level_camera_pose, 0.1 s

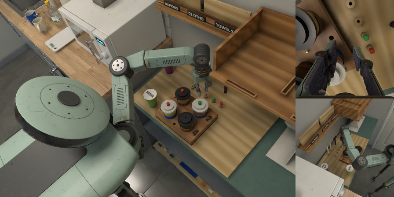R 72 978 729, -2 100 -1, 97 2 24, 30. Base. Camera 1128, -17 79 58, 98 21 0
R518745432498600499597502524030 B500500500

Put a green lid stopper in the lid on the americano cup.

R529752435500600500594500534030
